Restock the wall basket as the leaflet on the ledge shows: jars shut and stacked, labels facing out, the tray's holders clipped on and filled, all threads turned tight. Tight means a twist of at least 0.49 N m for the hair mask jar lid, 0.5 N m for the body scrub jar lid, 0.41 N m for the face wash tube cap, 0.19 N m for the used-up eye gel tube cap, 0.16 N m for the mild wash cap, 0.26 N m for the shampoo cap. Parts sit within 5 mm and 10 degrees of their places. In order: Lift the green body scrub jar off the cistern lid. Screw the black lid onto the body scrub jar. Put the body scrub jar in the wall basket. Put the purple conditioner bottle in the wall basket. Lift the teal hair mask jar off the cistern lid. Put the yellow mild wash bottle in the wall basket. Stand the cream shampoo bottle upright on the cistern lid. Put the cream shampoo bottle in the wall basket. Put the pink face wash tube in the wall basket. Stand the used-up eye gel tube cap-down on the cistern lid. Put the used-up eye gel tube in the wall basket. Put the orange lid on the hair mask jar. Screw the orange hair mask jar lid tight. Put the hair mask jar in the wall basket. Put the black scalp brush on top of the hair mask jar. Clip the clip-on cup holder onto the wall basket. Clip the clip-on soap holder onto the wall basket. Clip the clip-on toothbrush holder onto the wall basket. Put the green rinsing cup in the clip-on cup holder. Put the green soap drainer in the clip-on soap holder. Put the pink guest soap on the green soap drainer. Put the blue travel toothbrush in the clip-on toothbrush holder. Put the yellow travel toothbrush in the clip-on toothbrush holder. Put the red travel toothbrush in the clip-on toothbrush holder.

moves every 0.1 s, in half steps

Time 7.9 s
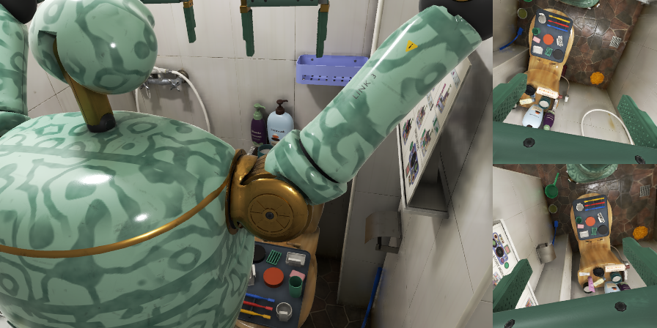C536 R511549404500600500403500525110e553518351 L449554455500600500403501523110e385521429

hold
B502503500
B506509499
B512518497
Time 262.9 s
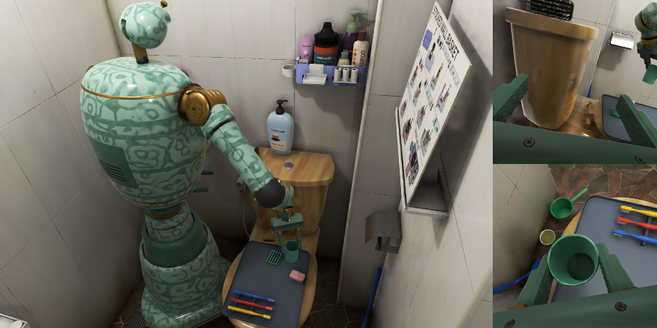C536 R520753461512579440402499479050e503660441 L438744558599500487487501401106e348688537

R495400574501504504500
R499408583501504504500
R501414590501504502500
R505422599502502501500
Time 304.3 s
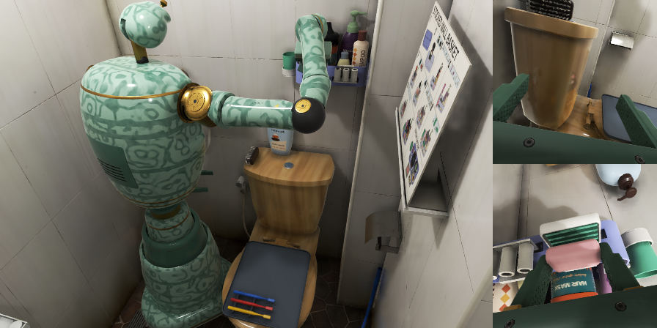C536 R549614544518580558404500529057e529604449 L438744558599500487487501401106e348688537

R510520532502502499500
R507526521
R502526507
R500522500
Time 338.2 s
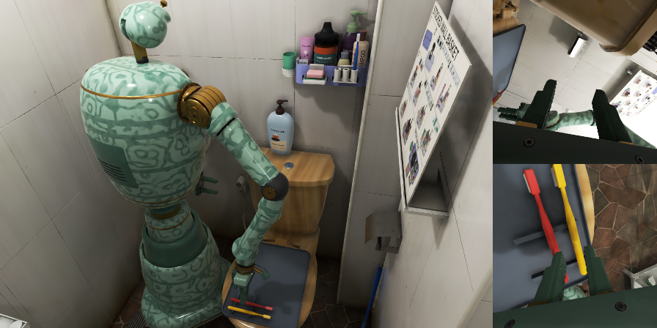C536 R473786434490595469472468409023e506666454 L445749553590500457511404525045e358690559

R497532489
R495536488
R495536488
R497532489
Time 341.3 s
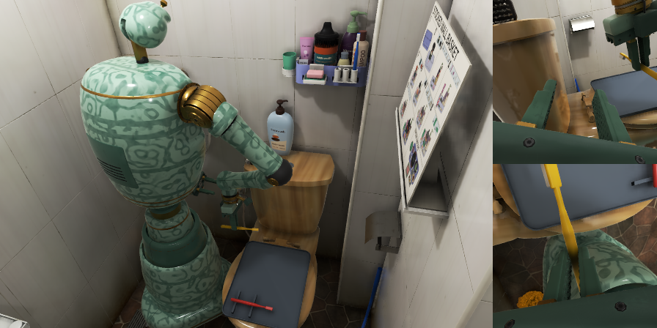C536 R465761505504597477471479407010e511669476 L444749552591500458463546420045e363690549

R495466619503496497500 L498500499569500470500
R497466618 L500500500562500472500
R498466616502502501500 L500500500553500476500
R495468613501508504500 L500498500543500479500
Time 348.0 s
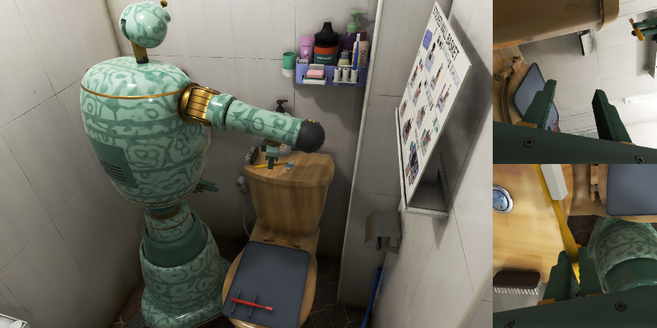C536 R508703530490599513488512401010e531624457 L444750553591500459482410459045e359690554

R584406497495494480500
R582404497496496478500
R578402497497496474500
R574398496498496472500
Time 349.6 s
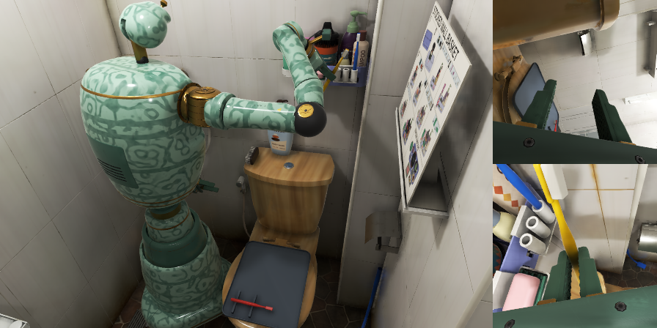C536 R562611527572567520515513402010e531608453 L444750553591500459482410459045e360690554

R567406550498494443500e519500549
R564432566498494449500
R550458564497496460500
R532478547498498472500
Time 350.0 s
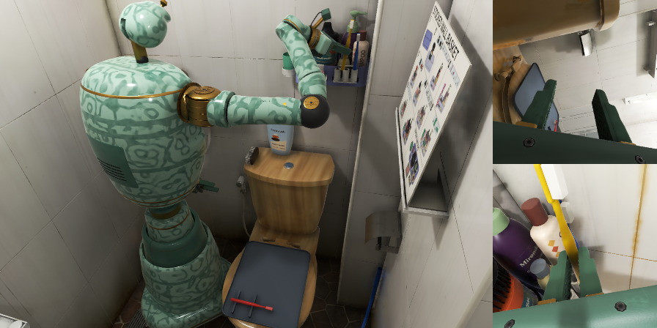C536 R575596539589539522522504402010e535609464 L444750553591500459482410459045e359690555

R518490526499498483500
hold
R499498502
hold
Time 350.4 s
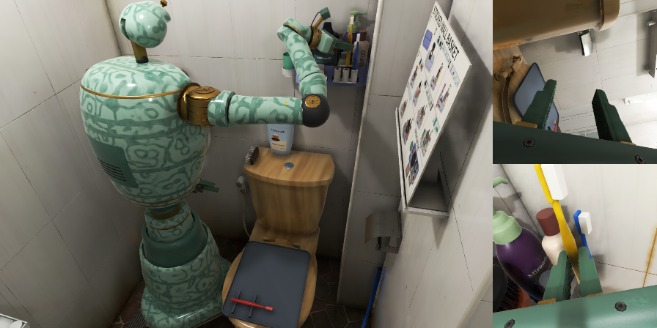C536 R577595542592533522523502403010e535610466 L444750553591500459482410459045e359690555

R499498502
R499500502
R499506502
R497510503
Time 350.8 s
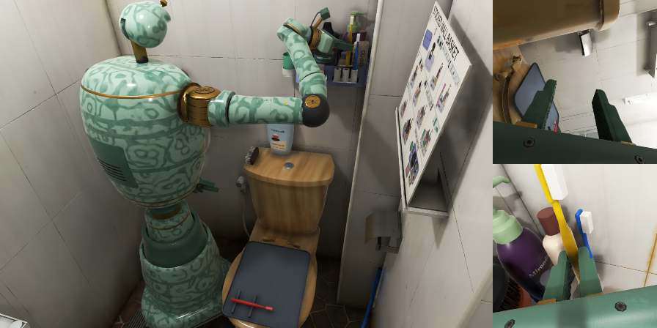C536 R577595543592533522523502403010e535610466 L444750553591500459482410459045e359690555

R497510503498500501500
R497510503
R499510502
R500510500
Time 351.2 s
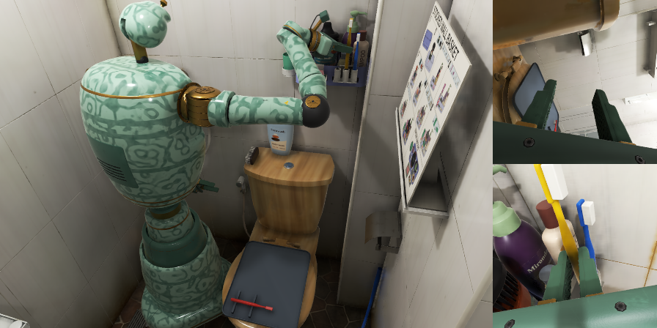C536 R577598544592533522523501403010e535611467 L444750553591500459482410459045e359690555

R500510500
R499512502
R501514502
R500494500
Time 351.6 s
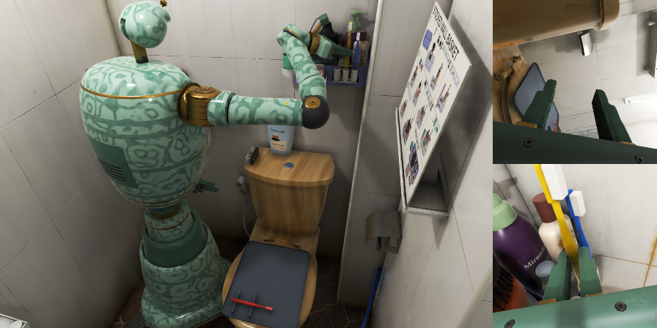C536 R577600543592534522523501403010e535611466 L444750553591500459482410459045e359690555

hold
hold
hold
hold
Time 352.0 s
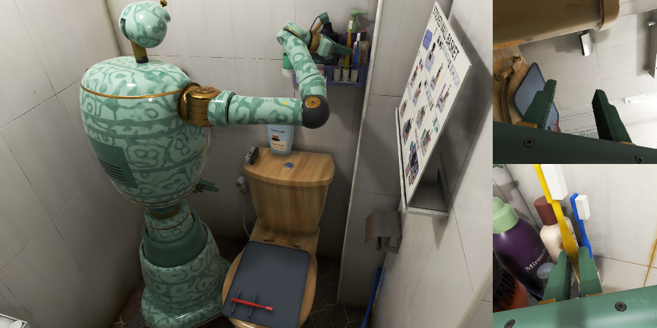C536 R577599543592533522523501403010e535611466 L444750553591500459482410459045e359690555

hold
hold
hold
hold
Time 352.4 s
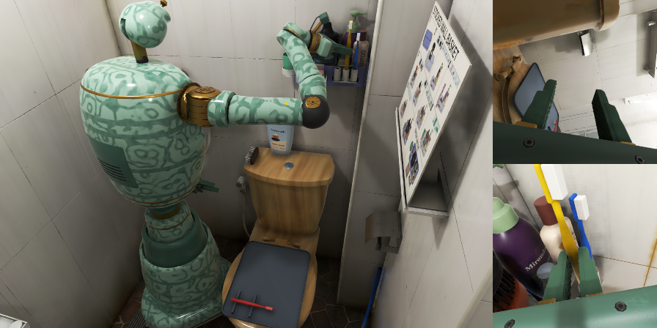C536 R577599543592533522523501403010e535611466 L444750553591500459482410459045e359690555

hold
R499500502
R499502502
R499504502
R500504500
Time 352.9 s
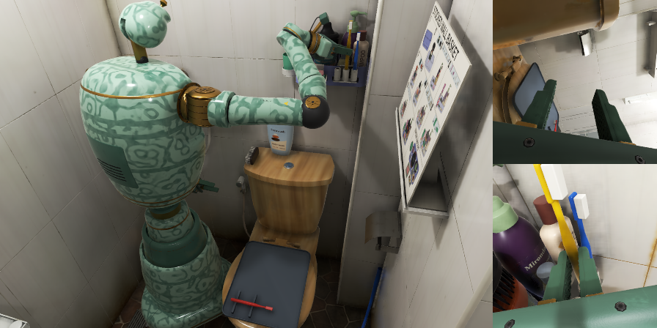C536 R577599543592533522523501403010e535611466 L444750553591500459482410459045e359690555

R500504500
hold
R499502502
R499502502
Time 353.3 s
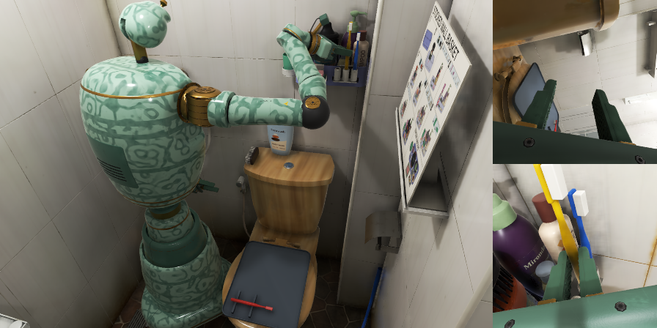C536 R577600543592534522523501403010e535611466 L444750553591500459482410459045e359690555

R499504502
hold
R500502500
R500502500
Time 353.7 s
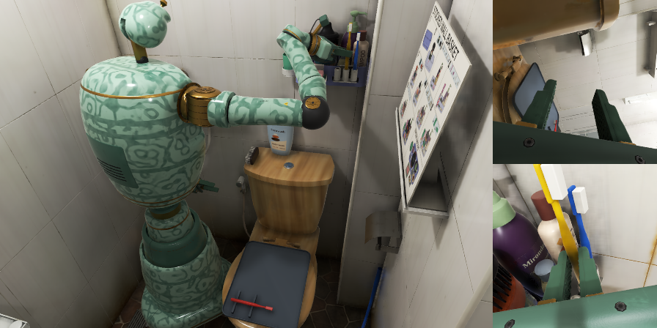C536 R577601543592534522523501403010e535612466 L444750553591500459482410459045e359690555

R500502500
R499502502
R499502502
R499504502
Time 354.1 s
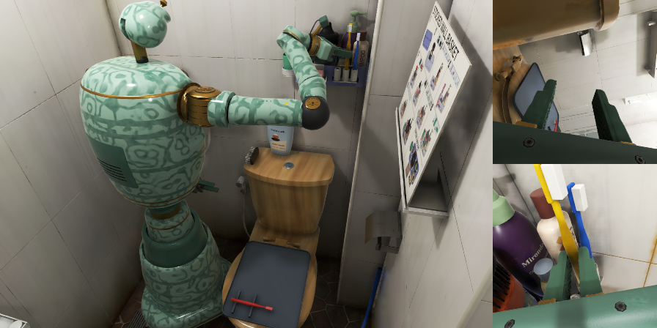C536 R577601543592534522523501403010e535612465 L444750553591500459482410459045e359690555

hold
R500504500
hold
R499502502
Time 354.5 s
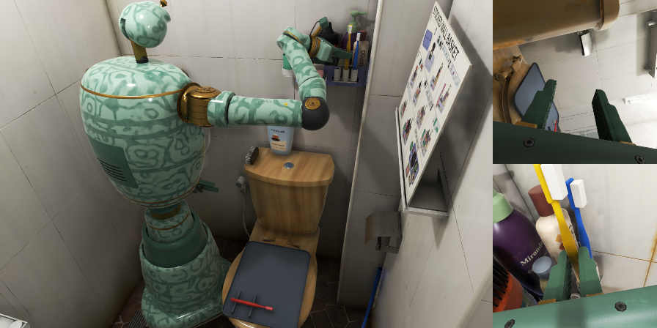C536 R577602543592533522523501403010e535612465 L444750553591500459482410459045e359690555

R499502502
R499504502
hold
R500502500
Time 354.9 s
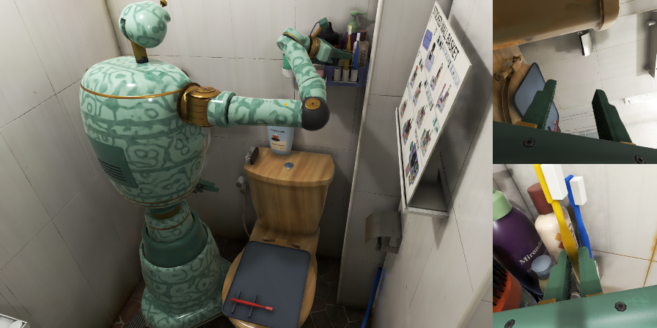C536 R577603543592533522523501403010e535612465 L444750553591500459482410459045e359690555

R500504500
hold
R499502502
R499502502
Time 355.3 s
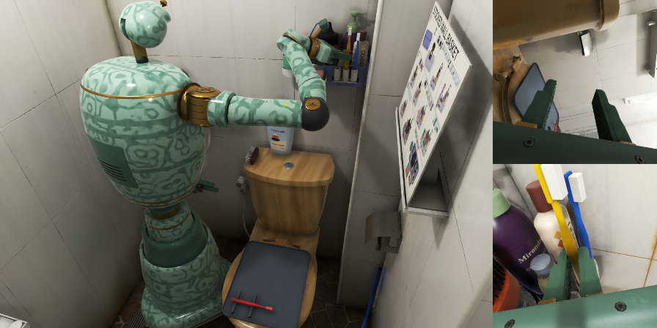C536 R577604543592534522523501403010e535612464 L444750553591500459482410459045e359690555

R499504502
hold
R500502500
R500502500
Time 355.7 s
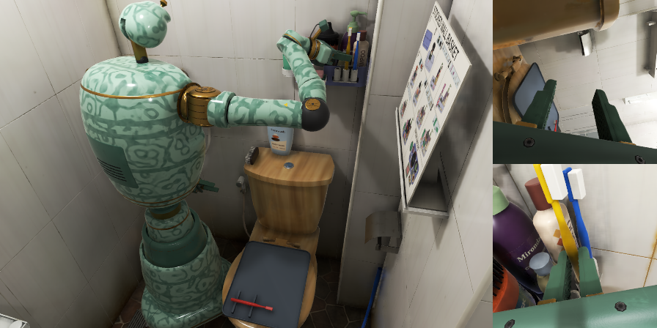C536 R577604543592534522523501403010e535612464 L444750553591500459482410459045e359690555

R500502500
R499504502
hold
R499504502
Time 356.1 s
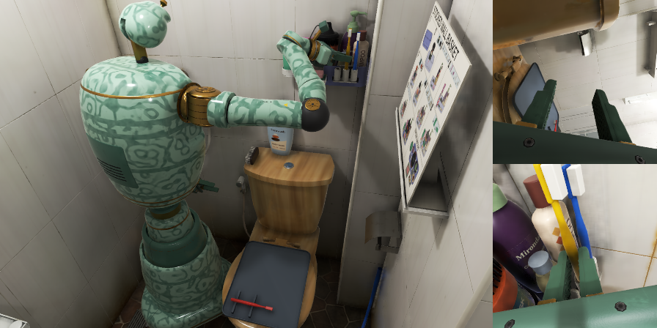C536 R577605543592533522523501403010e535613464 L444750553591500459482410459045e359690555

hold
R500504500
hold
R500502500
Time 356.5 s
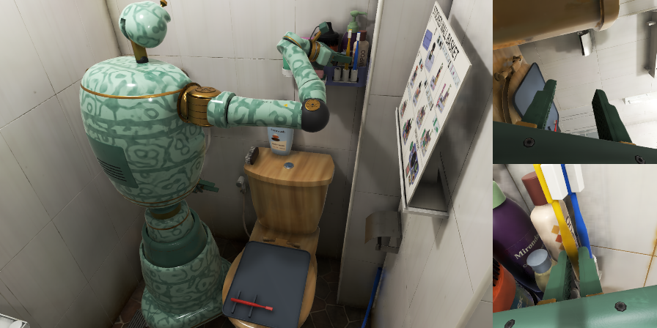C536 R577606543592533522523501403010e535613464 L444750553591500459482410459045e359690555

R500502500
R499504502
hold
R499504502
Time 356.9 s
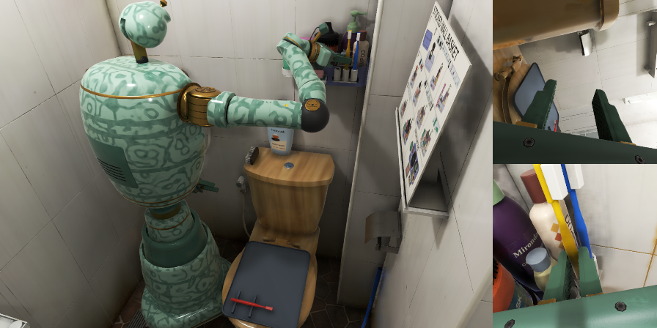C536 R577607543592534522523501403010e535613464 L444750553591500459482410459045e359690555

hold
R500502500
R500502500
R500502500
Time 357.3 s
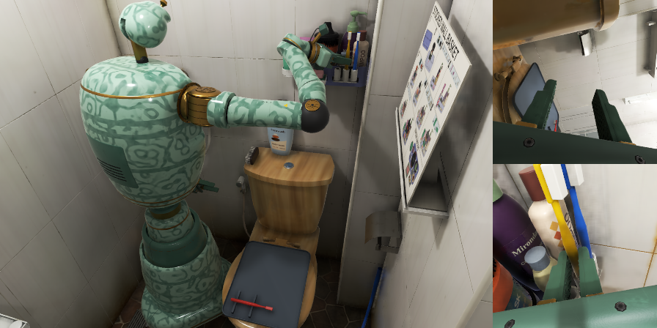C536 R577607543592534522523501403010e534613463 L444750553591500459482410459045e359690555

R499504502
hold
R499502502
R500502500
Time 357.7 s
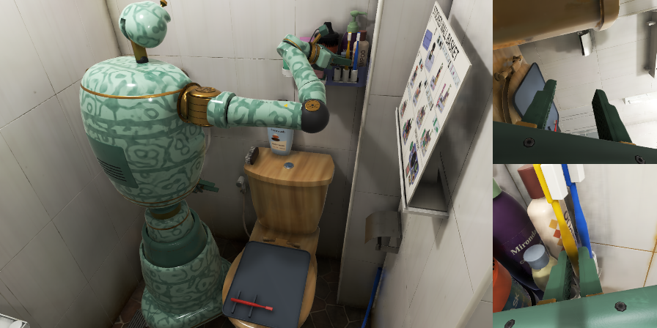C536 R577608543592533522523501403010e534613463 L444750553591500459482410459045e359690555

R500504500
hold
hold
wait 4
R499502502
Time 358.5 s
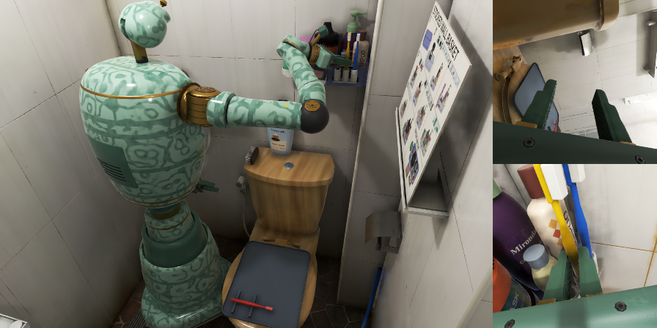C536 R577608543592533522523501403010e534613463 L444750553591500459482410459045e359690555

R501504504
hold
R504502501
hold
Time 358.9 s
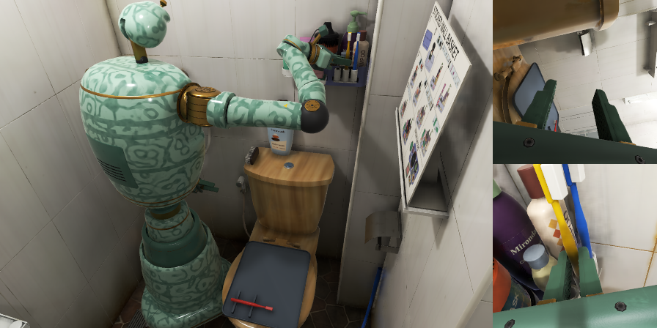C536 R577608543592533522523501403010e534613463 L444750553591500459482410459045e359690555

R504504501
R502504501
R501504498
hold
R498502499
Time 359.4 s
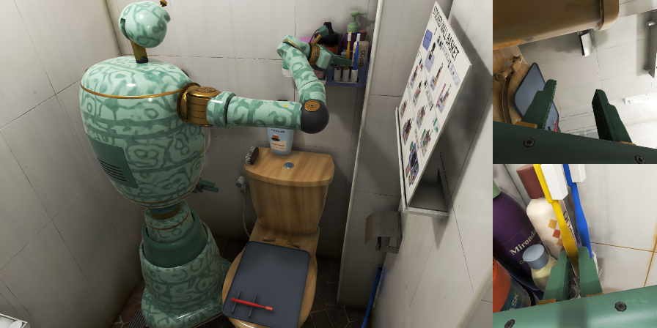C536 R577608543592533522523502403010e534613462 L444750553591500459482410459045e359690555

hold
R498504501
R496504501
R497502503
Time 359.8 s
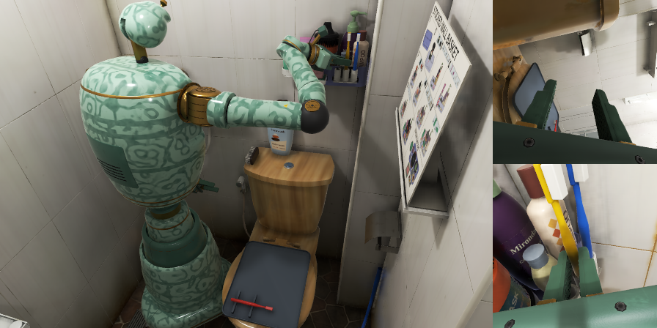C536 R577608543592532522523501403010e534613462 L444750553591500459482410459045e359690555

hold
R498504506
R500504508
hold
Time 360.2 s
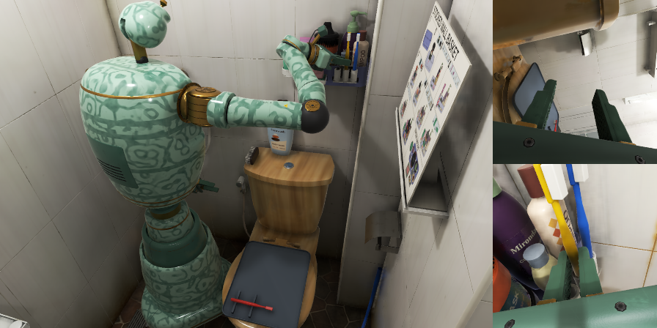C536 R577608543592533521522501403010e534613463 L444750553591500459482410459045e359690555

R502504507
R504504509
R504504509
R504504507502500501500
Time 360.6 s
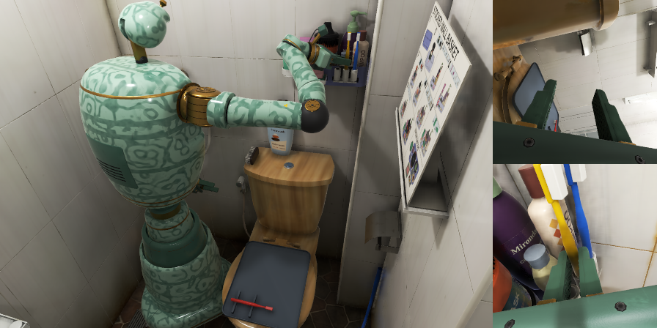C536 R577608543592533521522500403010e535613464 L443750553591500459482410459045e359690555

R503504503
R502504501502502501500
R501504498
R501504498500502500500
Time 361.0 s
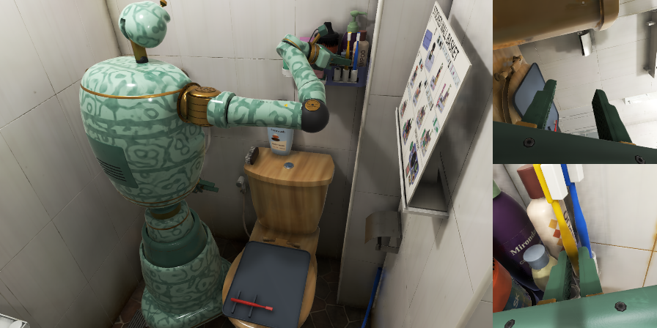C536 R577608543592533520521501402010e535613464 L444750553591500459482410459045e359690555

R499504498500502500500
hold
hold
R502502501
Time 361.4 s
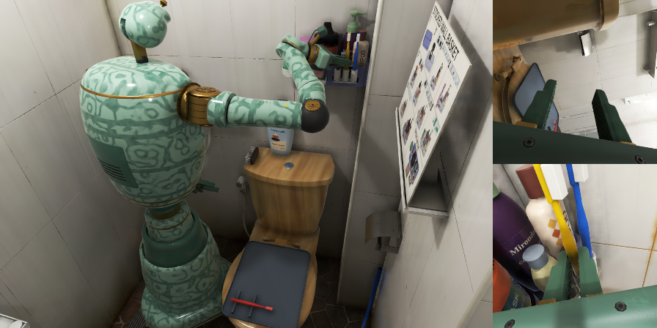C536 R577608543593532520520501402010e535613464 L444750553591500459482410459045e359690555

hold
hold
R500504500
R500504500500498500500
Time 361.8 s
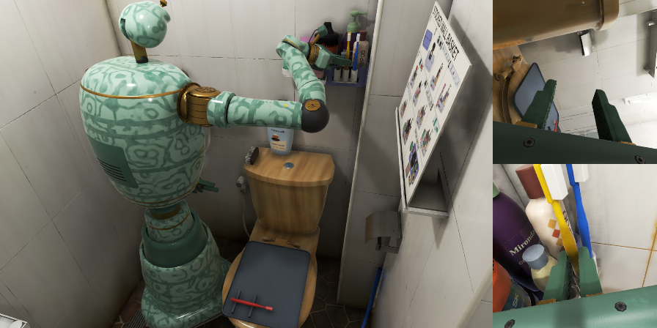C536 R577608543593532520520501402010e535613464 L444750553591500459482410459045e359690555

hold
R502504499
hold
R504504499
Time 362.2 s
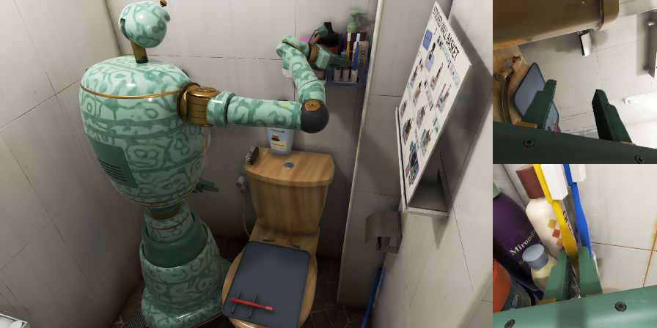C536 R577608543592532521521502402010e534613463 L444750553591500459482410459045e359690555

R505504497
R504504495
R504504495
R504504495
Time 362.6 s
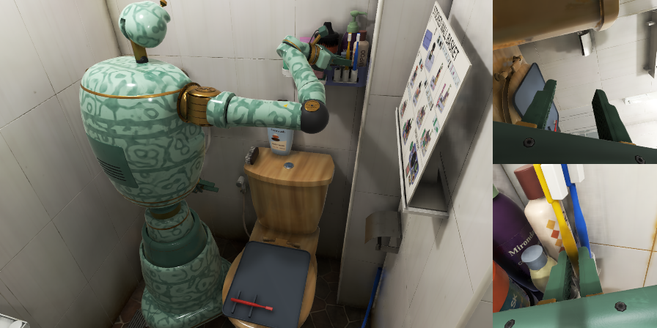C536 R577608543592533521522502402010e534613463 L444750553591500459482410459045e359690555

R502504494
R500502494
R500504492
hold
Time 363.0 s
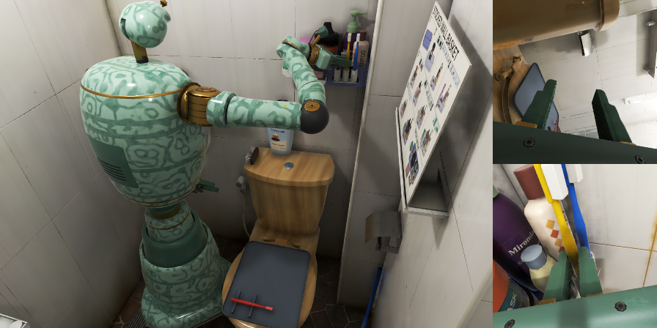C536 R577608542592532522522503402010e534613462 L444750553591500459482410459045e359690555

R498504491
R498502493
R499502496498500501500
R499502498500500500500
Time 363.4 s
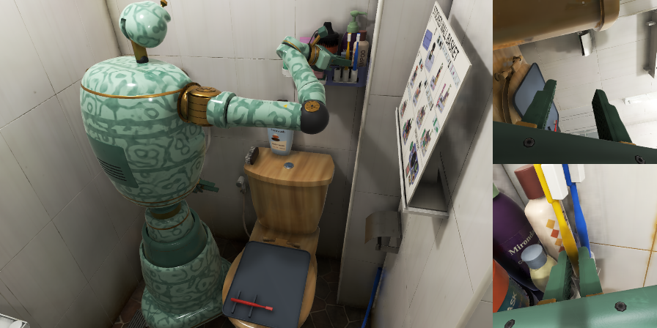C536 R577608542592532522522503403010e534613462 L444750553591500459482410459045e359690555

hold
R500500500498500501500
R502496501498498501500
R501496502499496502500
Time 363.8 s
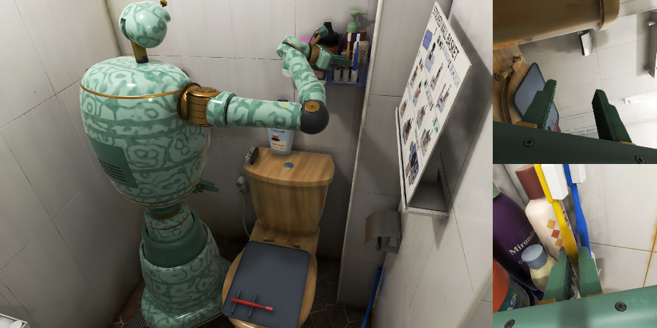C536 R577608543592532523523502403010e534613462 L444750553591500459482410459045e359690555

R499498502
R500502500
R500504500
R500504500
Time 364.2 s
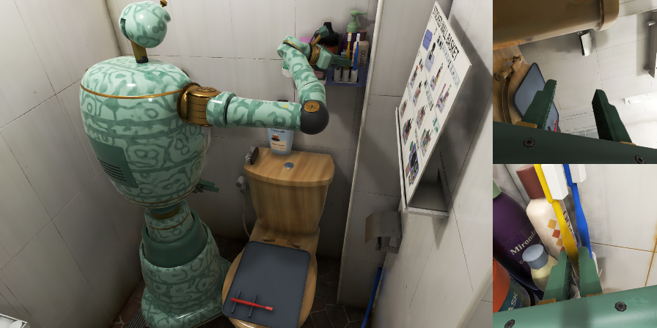C536 R577608543592532524524502403010e534613461 L444750553591500459482410459045e359690555

hold
R500504500
R497504503
R496504507
R495504509
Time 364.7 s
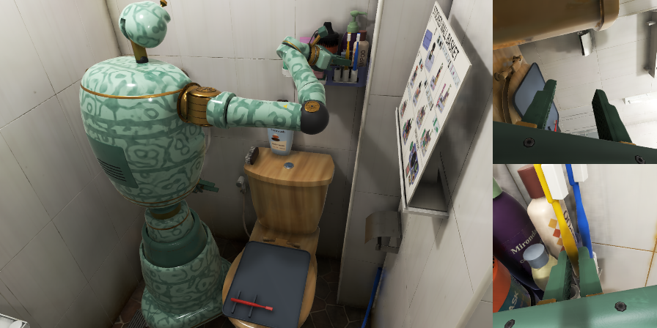C536 R577608543592532523524502403010e534613462 L444750553591500459482410459045e359690555

R497504510
R499504512
R501504513502498501500
R501504513502498501500
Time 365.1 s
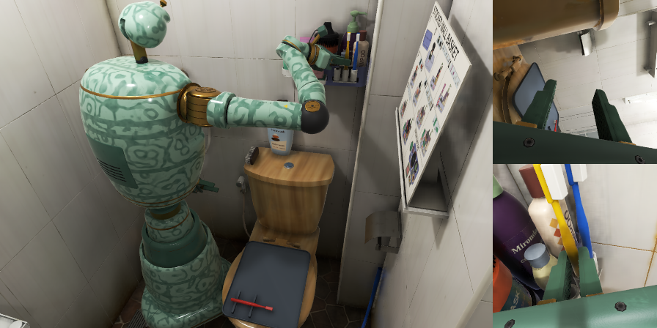C536 R576608543592532522523501403010e534613463 L444750553591500459482411459045e359690555

R502504509
R501502504502500501500
R499498502502502501500
R498498499502504501500
